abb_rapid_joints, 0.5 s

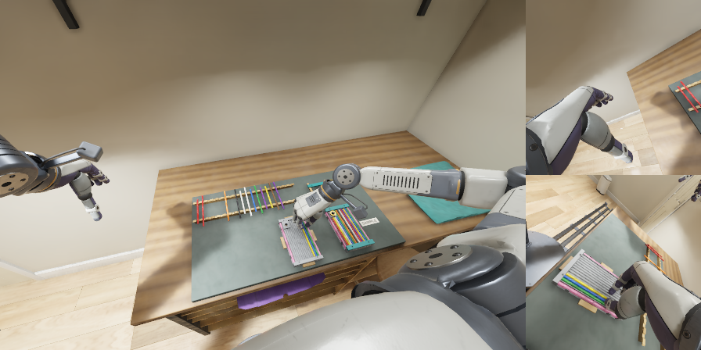R joints 21 83 -48 118 105 -47 -63, 361 -298 859, 0 0 -100, 18 98 0, 1, tips 15 35 124, 16 58 126, 7 44 74, -10 40 66, -21 39 59. L joints 89 55 -80 118 61 -82 64, 546 201 1069, 0 0 -100, -100 0 0, 96, tips 15 12 123, 21 -106 124, 4 -106 125, -13 -107 122, -28 -104 102. Torso joints 717. Base. Camera 123 -34 1430, 64 -30 -71, -42 -91 0
T_ROB_R: MoveAbsJ [20.7,83.0,-47.6,117.9,105.2,-47.3,-62.7], vmax, fine, tool0;
T_ROB_R: g_MoveTo 0.9;
T_ROB_R: Set_thumb [14.8,35.3,124.0];
T_ROB_R: Set_index [15.7,58.3,125.8];
T_ROB_R: Set_middle [6.6,44.0,73.8];
T_ROB_R: Set_ring [-9.9,40.2,65.8];
T_ROB_R: Set_little [-21.4,39.2,59.4];
T_ROB_L: MoveAbsJ [88.5,54.5,-79.6,118.1,60.5,-81.7,63.8], vmax, fine, tool0;
T_ROB_L: g_MoveTo 96.0;
T_ROB_L: Set_thumb [15.1,12.0,123.1];
T_ROB_L: Set_index [21.1,-105.6,124.2];
T_ROB_L: Set_middle [4.0,-106.2,125.3];
T_ROB_L: Set_ring [-12.5,-106.9,121.5];
T_ROB_L: Set_little [-28.1,-104.4,102.2];
Set_torso [717.1];
Set_base [0.0,0.0,0.0];

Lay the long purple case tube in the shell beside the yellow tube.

T_ROB_R: MoveAbsJ [30.7,73.4,-47.7,108.3,102.9,-57.4,-59.6], vmax, fine, tool0;
T_ROB_R: g_MoveTo 0.3;
T_ROB_R: Set_thumb [14.8,35.2,124.0];
T_ROB_R: Set_index [15.2,58.2,125.8];
T_ROB_R: Set_middle [6.6,44.0,73.9];
T_ROB_R: Set_ring [-9.9,40.2,65.9];
T_ROB_R: Set_little [-21.1,39.2,59.8];
T_ROB_L: MoveAbsJ [88.5,54.5,-79.6,117.9,60.6,-81.7,63.7], vmax, fine, tool0;
Set_base [0.0,-0.1,0.0];
